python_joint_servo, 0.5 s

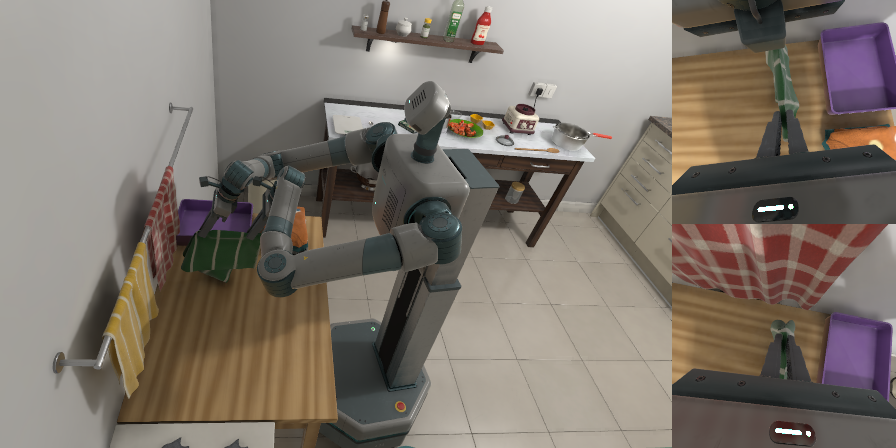R joints 57 26 -52 109 40 -108 -117, 681 -148 221, 45 -4 -89, -10 -99 -1, 10. L joints 73 0 -83 111 48 -107 95, 527 -133 213, 46 -5 -89, -11 -99 0, 11. Torso joints 786. Base. Camera 639 980 1238, -26 -72 -65, -96 23 13
right.servo_j([1.003, 0.452, -0.903, 1.906, 0.692, -1.882, -2.051])
right.gripper.move(0.010)
left.servo_j([1.270, -0.006, -1.446, 1.941, 0.838, -1.868, 1.665])
left.gripper.move(0.011)
torso.move(0.786)
base.move(0.000, 0.000, 0.000)

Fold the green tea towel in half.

right.servo_j([0.993, 0.457, -0.951, 2.144, 0.516, -1.921, -1.936])
right.gripper.move(0.004)
left.servo_j([1.259, 0.021, -1.587, 2.148, 0.587, -1.942, 1.815])
left.gripper.move(0.007)
